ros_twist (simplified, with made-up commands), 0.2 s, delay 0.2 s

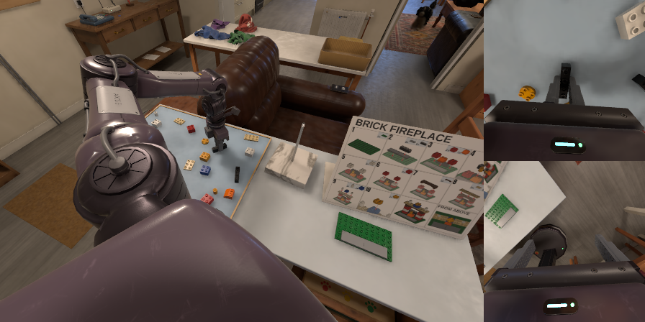R 472 -302 353, 3 -2 -100, -9 -100 1, 110. L 363 587 27, 0 0 -100, -12 -99 0, 14. Base. Head 54 50. Camera 100 64 634, 37 51 -77, 81 -59 0

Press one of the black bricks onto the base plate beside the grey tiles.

right_twist: {linear: {x: -0.002, y: 0.000, z: 0.001}, angular: {x: 0.00, y: 0.00, z: 0.00}}
right_gripper: {position: 0.110}
left_twist: {linear: {x: 0.032, y: -0.171, z: 0.074}, angular: {x: 0.01, y: -0.03, z: -0.32}}
left_gripper: {position: 0.000}
cmd_vel: {linear: {x: 0.000, y: 0.000}, angular: {z: 0.00}}
head: {pan: 0.00, tilt: 0.00}
